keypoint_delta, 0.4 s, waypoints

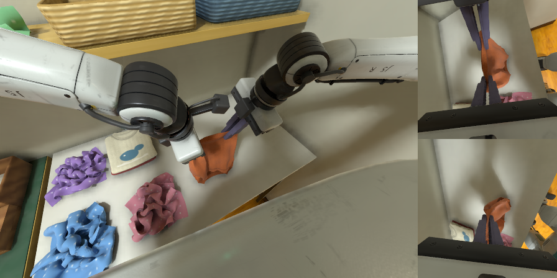R 58 338 285, -35 92 18, 40 32 -86, 8. L -38 337 242, 12 91 39, 40 32 -86, 7. Base. Head -20 52. Camera 1311, 0 79 61, 100 0 0

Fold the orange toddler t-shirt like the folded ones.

R504458487485483525481487536 L505458485479487540483482529
